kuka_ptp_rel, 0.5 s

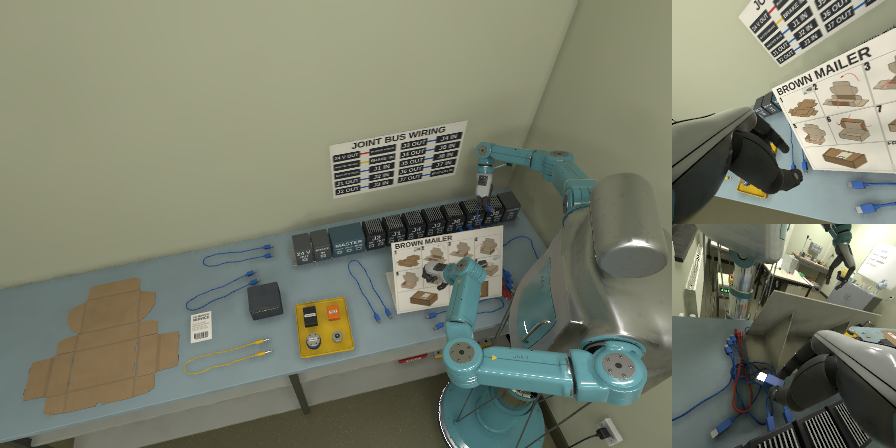R joints -9 68 0 59 108 -96 -100, 205 -554 199, -30 10 -95, 31 95 0, 3, tips 15 34 124, 16 59 126, 7 45 63. L joints 73 5 -96 101 36 -72 73, 385 -109 273, 0 0 -100, -85 52 0, 17, tips 15 -25 124, 15 -69 125, 7 -43 74. Torso joints 532. Base. Camera 476 658 1492, 18 -60 -78, -97 -23 -5

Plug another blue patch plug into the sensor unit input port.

R: PTP_REL {A1 8.08, A2 0.05, A3 -11.79, A4 7.20, A5 -13.03, A6 -9.01, A7 -18.59}
R: GRIP(0.0)
L: GRIP(16.3)
